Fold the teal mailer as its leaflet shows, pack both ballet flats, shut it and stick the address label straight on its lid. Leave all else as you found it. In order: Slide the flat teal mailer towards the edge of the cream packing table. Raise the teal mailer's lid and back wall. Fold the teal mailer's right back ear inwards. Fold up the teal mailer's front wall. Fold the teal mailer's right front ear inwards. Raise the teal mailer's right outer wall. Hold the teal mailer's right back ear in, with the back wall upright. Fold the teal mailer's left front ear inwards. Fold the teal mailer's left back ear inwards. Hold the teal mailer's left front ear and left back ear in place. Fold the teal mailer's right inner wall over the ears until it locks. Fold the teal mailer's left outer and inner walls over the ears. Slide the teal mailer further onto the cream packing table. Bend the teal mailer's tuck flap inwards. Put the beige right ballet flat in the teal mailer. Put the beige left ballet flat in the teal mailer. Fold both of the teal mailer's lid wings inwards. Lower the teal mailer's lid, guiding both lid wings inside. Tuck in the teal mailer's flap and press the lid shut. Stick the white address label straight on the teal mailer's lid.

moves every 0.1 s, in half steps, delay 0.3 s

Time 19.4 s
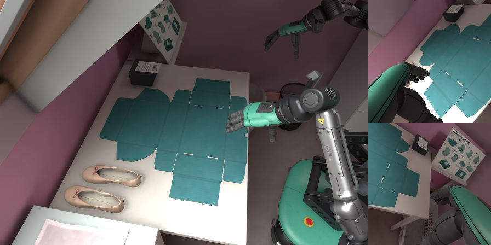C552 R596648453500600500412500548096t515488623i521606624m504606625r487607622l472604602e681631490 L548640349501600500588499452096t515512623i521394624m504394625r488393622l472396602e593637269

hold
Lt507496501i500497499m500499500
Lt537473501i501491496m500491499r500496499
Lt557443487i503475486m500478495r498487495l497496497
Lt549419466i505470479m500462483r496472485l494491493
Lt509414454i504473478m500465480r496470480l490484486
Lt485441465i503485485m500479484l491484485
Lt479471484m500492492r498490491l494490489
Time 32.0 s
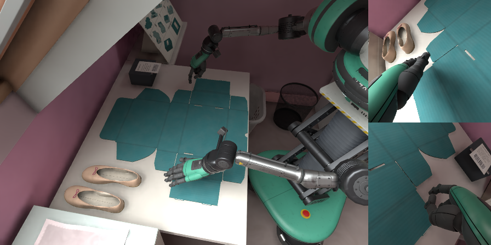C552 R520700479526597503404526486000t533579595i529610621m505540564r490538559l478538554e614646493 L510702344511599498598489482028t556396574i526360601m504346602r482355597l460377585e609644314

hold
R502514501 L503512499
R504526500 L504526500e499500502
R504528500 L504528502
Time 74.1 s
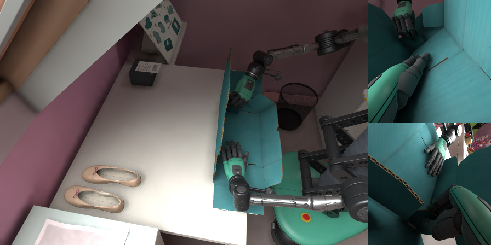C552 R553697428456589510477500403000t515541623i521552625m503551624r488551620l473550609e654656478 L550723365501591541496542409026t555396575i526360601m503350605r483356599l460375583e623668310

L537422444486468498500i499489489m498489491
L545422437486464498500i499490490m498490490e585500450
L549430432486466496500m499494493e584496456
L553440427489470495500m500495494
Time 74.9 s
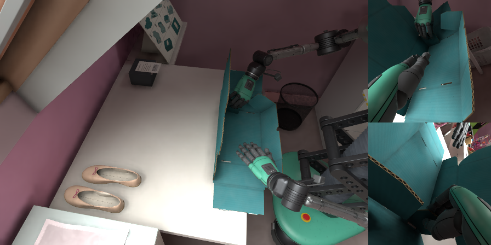C552 R553697428456589510477500403000t515541623i521552625m503551624r488551620l473550609e654656478 L565693344492597524531525408029t556396574i527357597m504349604r482355598l460375583e652669291

L557488433492490494500e569478497
L541492450493492495500
L523496471
L507500490
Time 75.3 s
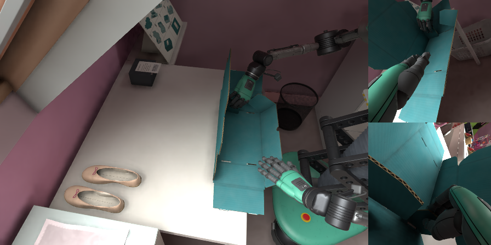C552 R553697428456589510477500403000t515541623i521552625m503551624r488551620l473550609e654656478 L581688326492598516542518411030t556396574i527357597m505347602r482355598l460375583e672663286

hold
L496502500498500499500
hold
hold
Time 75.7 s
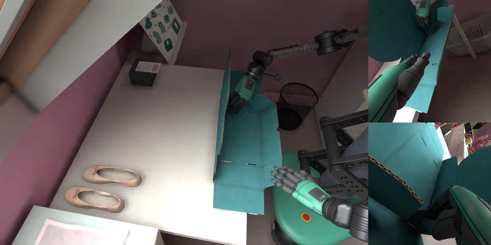C552 R553697428456589510477500403000t515541623i521552625m503551624r488551620l473550609e654656478 L588686318493599513546515412030t556396574i527357597m505347602r482355598l460375583e679661286

Lt500501502i500502503m500503504
Lt498506508i502507508m500532521r501516513l500504504
Lt494513514i502519517m500587516r504566523l504533521
Lt486519516i502524518m501605472r507601490l513573510
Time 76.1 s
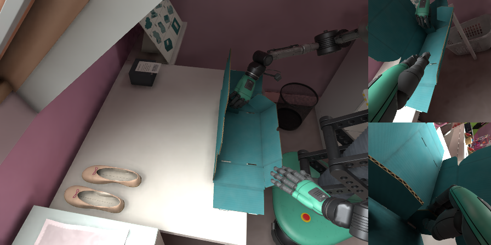C552 R553697428456589510477500403000t515541623i521552625m503551624r488551620l473550609e654656478 L588686318493599512546514412030t556397574i527357597m505347602r482355598l460375583e679660286

Lt480518513m501571442r507583446l517579472
Lt484512506i500511506m501525452r504538444l511550453
Lt491505501i500509504m500503482l506512464
Lt497502501m500500493l503500488
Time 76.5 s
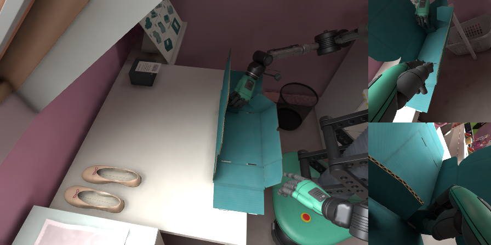C552 R553697428456589510477500403000t515541623i521552625m503551624r488551620l473550609e654656478 L588686318493599512546514412000t545413591i529379616m505452601r488446607l471434602e679660286

Lt500502500m500499495r500499495l501499495
L507510499507496503500
L520520493517490507500r500500498l500499498
L522544499517490507500r500500499
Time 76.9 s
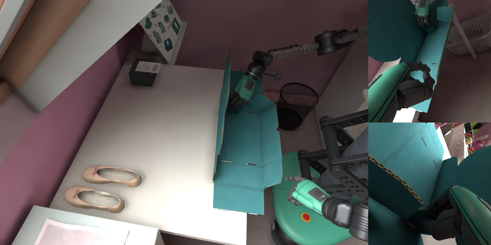C552 R553697428456589510477500403000t515541623i521552625m503551624r488551620l473550609e654656478 L588686318493599512546514412000t532420595i529389621m505460566r491463562l478464557e679660286

L510570513511492505500
L493578525504494502500
L483570534496494498500
L466532533491496496500
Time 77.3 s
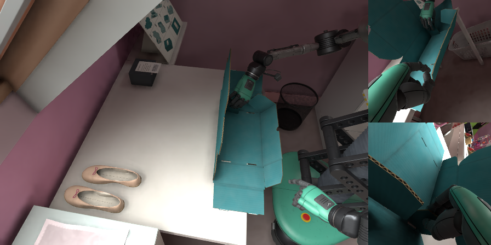C552 R553697428456589510477500403000t515541623i521552625m503551624r488551620l473550609e654656478 L591693319487597521550525417000t533422595i529390621m505460564r491463559l478463555e687660293

L445490526487498494500e447524492
L432468521486504496500
L430464520487508499500
L432468527485516500500
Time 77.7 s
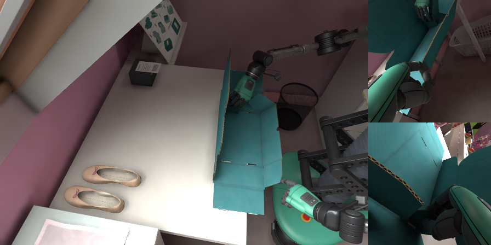C552 R553697428456589510477500403000t515541623i521552625m503551624r488551620l473550609e654656478 L587704325488598518553521418000t533422595i529390621m505460564r491463559l478463555e686663297

L433472539480524502500i499499500
L442474549475530502500
L451474557473534501500e396500494
L465474566472536503500i500498499
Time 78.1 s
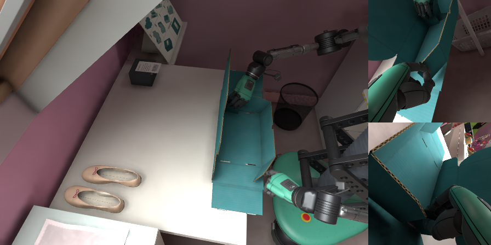C552 R553697428456589510477500403000t515541623i521553625m503551624r488551620l473550609e654656478 L572697330490599507545511411000t533422595i529392622m505460564r491463559l478463555e668667292

L482476573472538503500
L501482572472540503500i501497499
L519488571472540503500i501497499
L535500561479530504500
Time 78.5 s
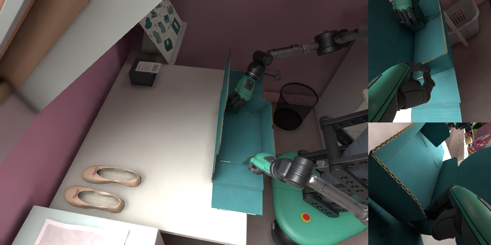C552 R553697428456589510477500403000t515541623i521553625m503551624r488551620l473550609e654656478 L563691342487599489520492402000t533422595i528391622m505460564r491463559l478463555e644667290

L543514547488520502500i500498499
L546522535494512499500
L541522526496508500500
L514506508498506499500i501499499
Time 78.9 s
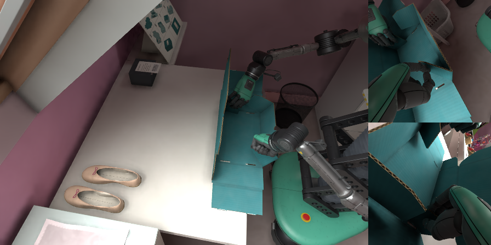C552 R553697428456589510477500403000t515541623i521553625m503551624r488551620l473550609e654656478 L569689356480595475496474404000t533422595i529390622m505460564r491463559l478463555e631665293

L479484484e488498502
L452466466503494497500
L440458457508486497500i501501500
L443458460516476498500
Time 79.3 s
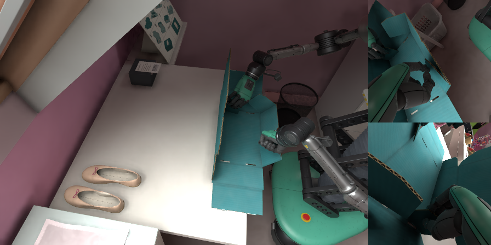C552 R553697428456589510477500403000t515541623i521553625m503551624r488551620l473550609e654656478 L575691359478594474490471405000t533422595i528389621m505460564r491463559l478463555e634666293

L452466470526464496500i500501501
L458472475532458496500
L459476474531456498500
L449492456532458503500
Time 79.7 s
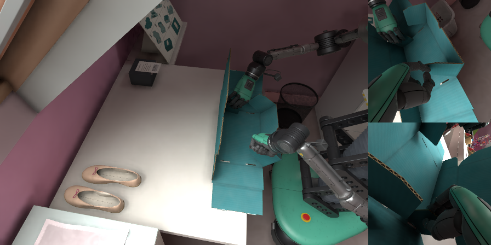C552 R553697428456589510477500403000t515541623i521553625m503551624r488551620l473550609e654656478 L564682351483597480503481402000t533422595i529390621m505460564r491463559l478463555e629665293

L438510432532462507500e538514508
L426524418526468511500
L418528417518472510500
L408526425510478502500
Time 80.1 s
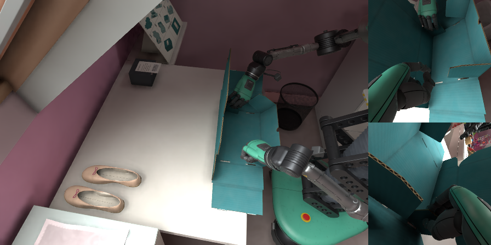C552 R553697428456589510477500403000t515541623i521553625m503551624r488551620l473550609e654656478 L554679343486599500534505406000t533422595i529390621m505460564r491463559l478463555e634667294

L400524439501480492500
L422518464499478478500
L461510490501474463500
L484506502504472456500
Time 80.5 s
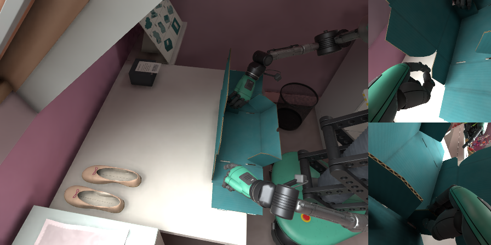C552 R553697428456589510477500403000t515541623i521553625m503551624r488551620l473550609e654656478 L536684326482598510552518416000t533422595i529390621m505460564r491463559l478463555e634667294

L491506505505472454500
L493508506506472455500
L493508506506472457500
L494508504505476463500
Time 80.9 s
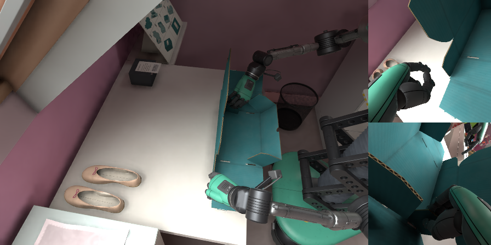C552 R553697428456589510477500403000t515541623i521553625m503551624r488551620l473550609e654656478 L530686324509599511570502428000t533422595i529390621m505460564r491463559l478463555e621662296

L496506505504484471500
L497504503503490484500
L496504500501496494500
hold
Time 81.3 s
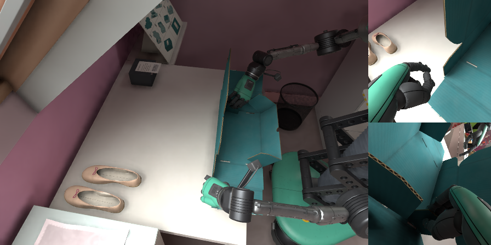C552 R553698428456589510477500403000t515541623i521553625m503551624r488551620l473550609e654656478 L530687325535592519579482442000t533422595i529390621m505460564r491463559l478463555e612658299

L497502501
hold
L499508517
L502516536
L507526555500502500500
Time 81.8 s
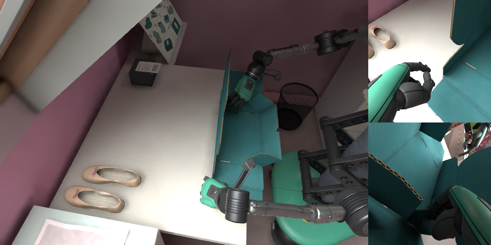C552 R553697428456589510477500403000t515541623i521553625m503551624r488551620l473550609e654656478 L530687325539590521580478444000t533422595i529390621m505460564r491463559l478463555e610656299

L515530567e516524533
L533526554
L552514525
L562508514498504504500
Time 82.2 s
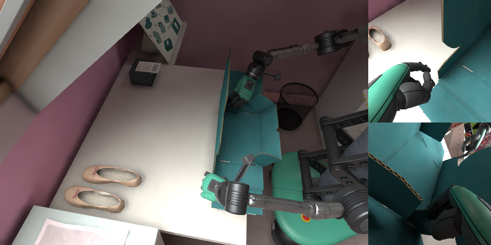C552 R553697428456589510477500403000t515541623i521553625m503551624r488551620l473550609e654656478 L531689330539590521580478444000t533422595i529390621m505460564r491463559l478463555e611659302

L564510519497510507500
L553514529498514510500
L537514536497514512500
L519510528498510510500i501502500
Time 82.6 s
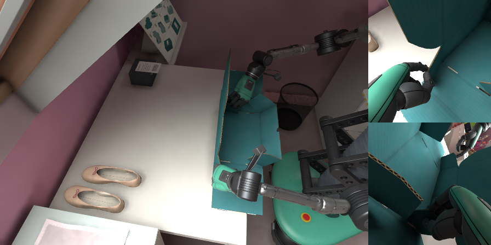C552 R553697428456589510477500403000t515541623i521553625m503551624r488551620l473550609e654656478 L542693339537591520580480443000t533422595i528389621m505460564r491463559l478463555e621665304

L505506513498506504500
hold
hold
R495516502 Li501502501
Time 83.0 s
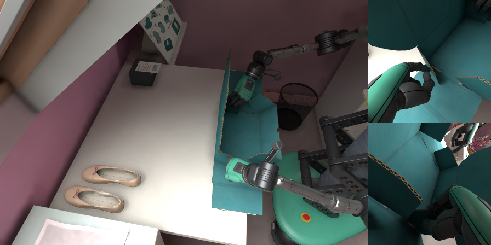C552 R553697428456589510477500403000t515541623i521553625m503551624r488551620l473550609e654656478 L551695345531594515576485437000t533422595i528390621m505460564r491463559l478463555e631669303

R493506501
R493496501
R491490500 L500500504500502500500i501500500
R493490501 L507502520497508507500i501499500
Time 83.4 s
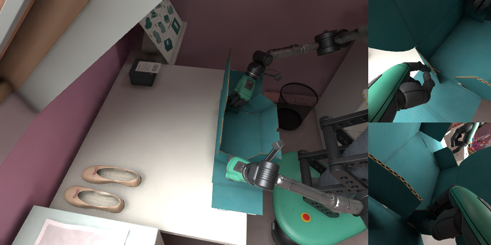C552 R553697428456589510477500403000t515541623i521553625m503551624r488551620l473550609e653656478 L551695346530594514575485436000t533422595i528391621m505460564r491463559l478463555e630669303

L510506542495514515500
L504510556494518519500i501498500
L491514561493520521500
L476514555494518519500i501498499
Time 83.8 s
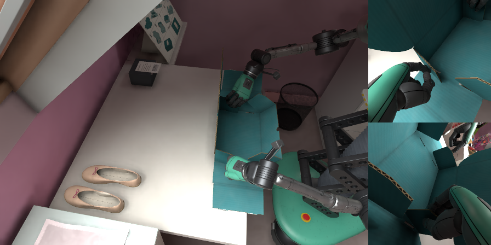C552 R552696428458590510477500403000t516541623i521553625m503552625r488551621l473550609e652656478 L551696347529595513574486434000t533422595i529392622m505460564r491463559l478463555e631669304

L466512544495514517500i501499499
L463508534494512513500i500498499
L471506527495510511500
L500498504i500497499
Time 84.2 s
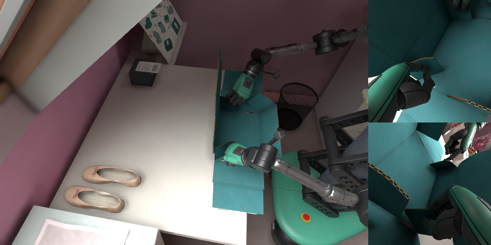C552 R552696428458590510477500403000t516541623i521553625m503552625r488551620l473550609e652656478 L549698359516599505566493425000t533422595i529391622m505460564r491463559l478463555e630670307

Rt504534481i498478489m502490494r501497499 L529488478
L549476458504502502500e547510468
L554462451506506501500
L537436450514516502500i499500500
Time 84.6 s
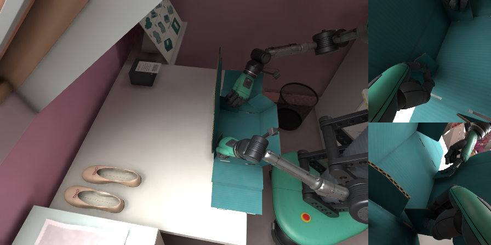C552 R552696428458590510477500403000t516541623i521553625m503552625r488551620l473550609e652656478 L543699364508600501561495421000t533422595i529390622m505460564r491463559l478463555e626669309

L517414455524528506500i499501500
L509422469528534510500
L510442482529536515500
L512464497527536518500e506502502
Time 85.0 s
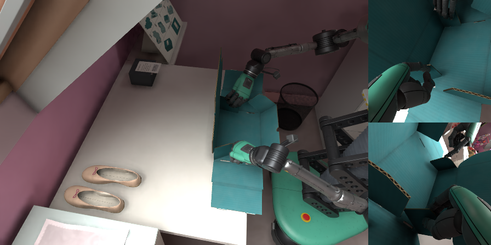C552 R552696428458590510477500403000t516541623i522553625m505552625r488550621l473550609e652656478 L553690355507600506556502417000t533422595i529389621m505460564r491463559l478463555e634670301

L515482506526534520500
L514492508521526518500
L508494506514518513500
hold
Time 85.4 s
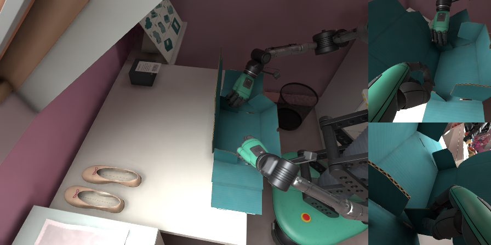C552 R552696428458590510477500403000t516541623i522553626m505552625r488550621l473550609e652656478 L555677351499597526532525408000t533422595i529390621m505460564r491463559l478463555e634669298

hold
L502500501500500500500
hold
L500500500
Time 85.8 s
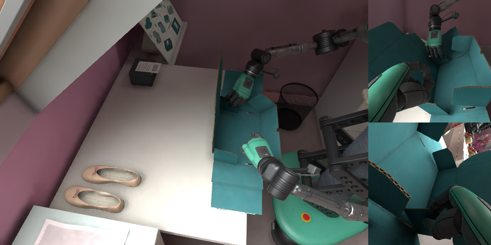C552 R552696428458590510477500403000t516541623i522553626m505552625r488550621l473550609e652656478 L557676353494593537515538409000t533422595i529390621m505460564r491463559l478463555e636669299

Lt505498500i500494498m500501505r500500501
Lt514491496i500483491m500496534r500503515l500502504
Lt520484490i499477486m499455561r497482551l497496531
Lt517480483i498478483m498396537r493428557l488460549
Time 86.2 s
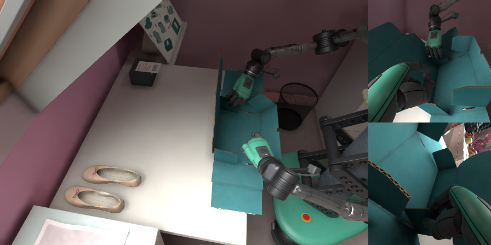C552 R552696428458590510477500403000t516541623i522553626m505552625r488550621l473550609e652656478 L557676353494593537515538409000t533422595i529390621m505460564r491463559l478463555e636669299

Lt509481480m499394499r492396523l485420529
Lt500489488r496419491l485422497
Lt498495494i500495494l490456481
Lt499500501i500496495m500495495r500490491
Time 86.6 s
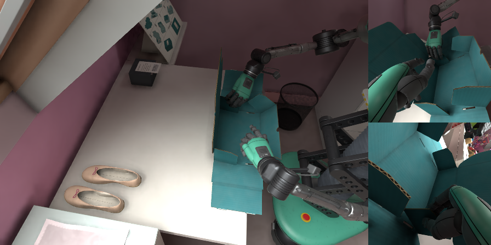C552 R552696428458590510477500403000t516541623i522553626m505552625r488550621l473550609e652656478 L557676353494593537515538409014t556404583i527364605m504386626r485419622l475441600e636669299

L502504501502502501500r499492492l499496496
L513522506508508497500
L528542510518514495500t500500499
Rm500489494 L546568515528522490500
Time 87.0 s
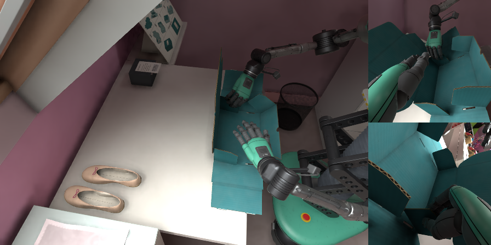C552 R552696428458590510477500403000t516541623i522553626m505552625r488550621l473550609e652656478 L557676353494593537515538409029t555396574i527357597m504347602r483360603l461379587e636669299

L552584520533526488500
L543584516528522490500
Rm499488493 L528572512518516495500
L508556508508508497500
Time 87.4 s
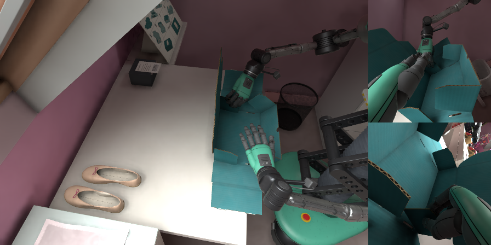C552 R552696428458590510477500403000t516541623i522553625m506552625r488550621l473550609e652656478 L565687356505585552506551414029t555396574i527357597m504347602r482355598l460378586e640671301

L487540505
Rm496487492 L470524504
L458512506t503501500
L456514507
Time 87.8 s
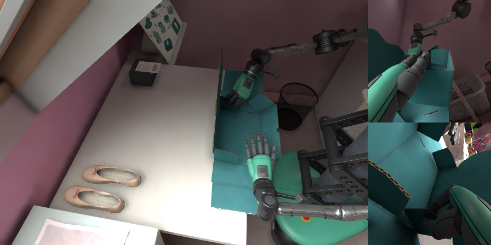C552 R552696428457590510477500403000t517541623i522553625m509552625r488550621l473550609e652656478 L569701359513578561500562421029t555396574i527357597m504347602r482355598l460378586e641672305

L456518507t502501502
L460522507t501501503
L470526504t498501503
L484520502t497501503
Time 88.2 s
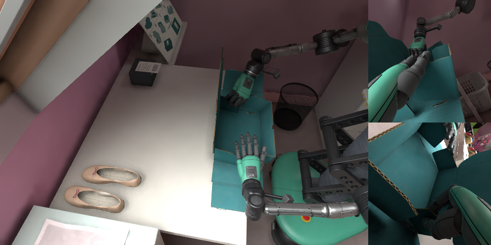C552 R552696428457590510477500403000t517541623i522553625m508552625r488550621l473550609e652656478 L561704361514578561500562421029t557396572i527357597m504347602r482355598l460378586e633671307

R500500500 Lt496500503
Ll498501501
hold
Lt499501503l498502502
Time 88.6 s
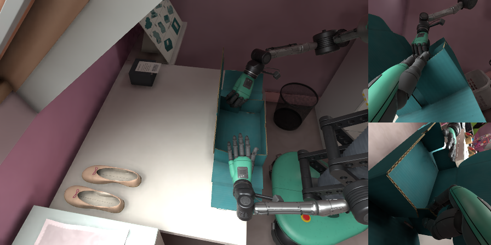C552 R552696428457590510477500403000t517541623i522553625m508552625r488550621l473550609e652656478 L555706361513578561499562421029t556396573i527357597m504347602r482355598l461376584e625669309

Lt500502503
R498498499
Lt500502503
hold
Ri497479489m498486491 Lt502503503
